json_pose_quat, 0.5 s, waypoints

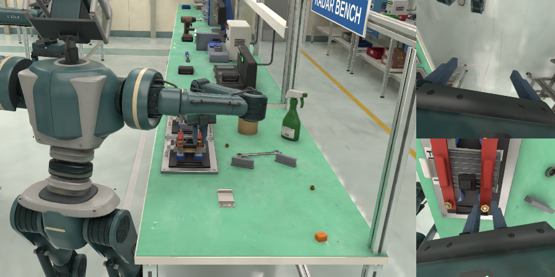R 383 -301 946, 0 0 -100, 53 -85 1, 23. L 328 256 1162, 0 0 -100, 0 100 0, 110. Base. Camera -1142 -662 1619, 90 19 -39, 22 -97 3
{"right": {"position": [0.383, -0.301, 0.946], "rotation": [0.002, 0.961, 0.278, 0.001], "gripper": 0.023}, "left": {"position": [0.328, 0.256, 1.162], "rotation": [0.000, 0.000, -1.000, 0.001], "gripper": 0.110}, "base": [0.000, 0.000, 0.000]}

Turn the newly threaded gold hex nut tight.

{"right": {"position": [0.384, -0.302, 0.947], "rotation": [0.001, 0.643, 0.766, -0.001]}}
